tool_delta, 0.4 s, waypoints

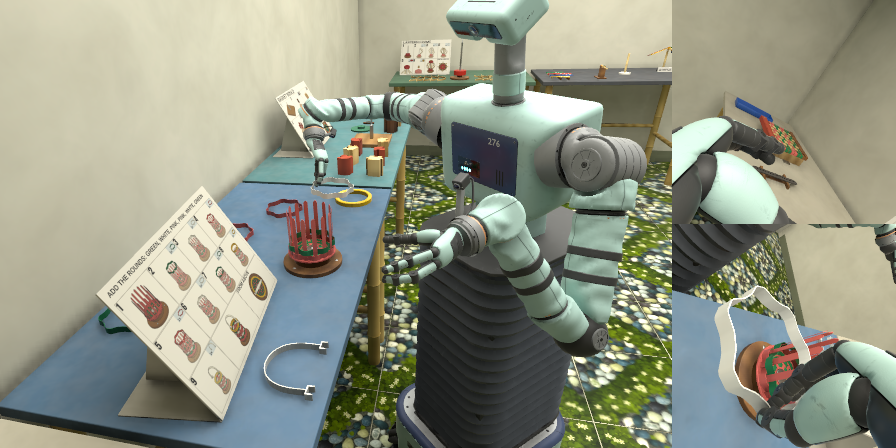R -81 477 1223, -26 96 -10, 36 0 -93, 11, tips 18 36 104, 17 46 104, 3 73 105. L 63 346 566, -98 15 9, 10 3 99, 81, tips 13 10 103, 18 -89 104, 3 -89 105. Base. Camera 641, -2 46 89, 100 5 0

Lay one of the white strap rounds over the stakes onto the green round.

R436554431506500523489t501506498i500495498m500500500 L500500500500500500500 B500500500
